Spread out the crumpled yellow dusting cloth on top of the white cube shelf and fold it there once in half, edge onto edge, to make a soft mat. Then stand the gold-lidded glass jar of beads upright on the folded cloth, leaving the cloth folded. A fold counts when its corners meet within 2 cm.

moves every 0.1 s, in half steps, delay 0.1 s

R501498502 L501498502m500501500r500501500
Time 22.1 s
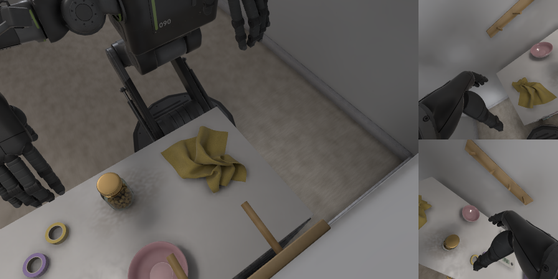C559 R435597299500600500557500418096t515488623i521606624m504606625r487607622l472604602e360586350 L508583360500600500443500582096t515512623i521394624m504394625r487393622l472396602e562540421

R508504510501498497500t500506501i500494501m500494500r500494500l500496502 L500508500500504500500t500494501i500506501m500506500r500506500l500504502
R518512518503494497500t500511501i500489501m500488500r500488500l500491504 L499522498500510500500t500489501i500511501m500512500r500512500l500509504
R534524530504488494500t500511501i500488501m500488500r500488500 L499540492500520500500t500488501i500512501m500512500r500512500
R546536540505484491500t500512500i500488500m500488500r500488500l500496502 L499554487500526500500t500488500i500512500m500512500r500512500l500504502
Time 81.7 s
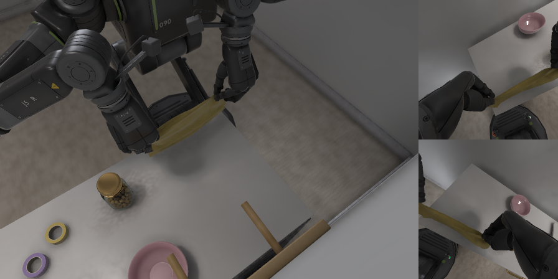C559 R466630332491592539553537424000t513548623i522548625m501551626r487547622l472549609e385608327 L505629359461590517447463577000t515460625i523449626m504451625r487453621l472451609e580580409

hold
hold
hold
hold
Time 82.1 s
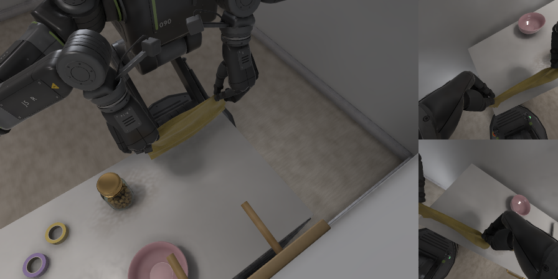C559 R466630332491592538553537424000t513548623i522548625m501551626r487547622l472549609e385608327 L505629359461590517447463577000t515460625i523449626m504451625r487453621l472451609e580580409

hold
hold
hold
hold
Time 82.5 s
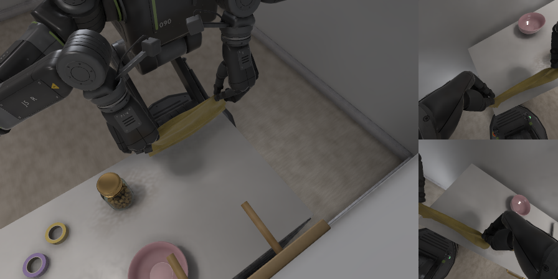C559 R466630332491592538553537424000t513548623i522548625m501551626r487547622l472549609e385608327 L505629359461590517447463577000t515460625i523449626m504451625r487453621l472451609e580580409

hold
hold
hold
hold
R508500482 L508502482
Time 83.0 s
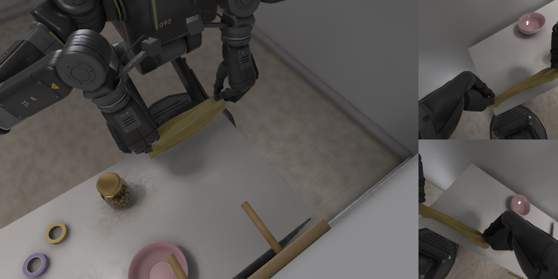C559 R466630332491592538553537424000t513548623i522548625m501551626r487547622l472549609e385608327 L505629359461590517447463577000t515460625i523449626m504451625r487453621l472451609e580580409

R515504462 L517504461
R521506446 L521508446
R524508443 L523510445e490508487
R522516454 L522516454500500500500e494510490
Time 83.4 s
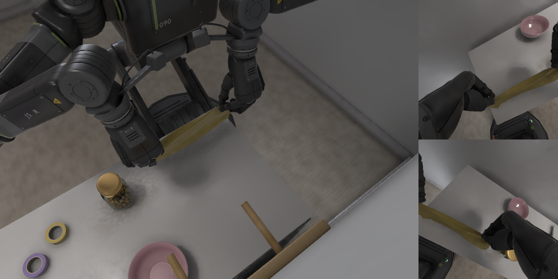C559 R469631323491592539553538424000t513548623i522548625m501551626r487547622l472549609e388609325 L508631350461590517448463576000t515460625i523449626m504451625r487453621l472451609e579582407

R520524470 L520524470t502477491i497514494e500514496
R518530486 L518532486t502478492i497513495
R517536493 L517536493t502479492
R516538491 L518538491
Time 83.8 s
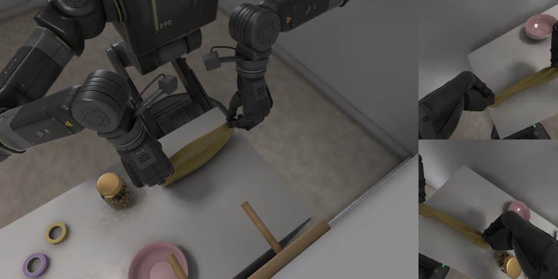C559 R473637317490592539553538424000t513548623i522548625m501551626r487547622l472549609e392612324 L512637344461590518448462577000t515460625i521448626m504451625r487453621l472451609e579585406

R516540487501500502500 L518540486501500502500
R518544480503500503500 L520542479503500503500
R520544475 L521542477
R522542474503500501500 L522542474503500501500
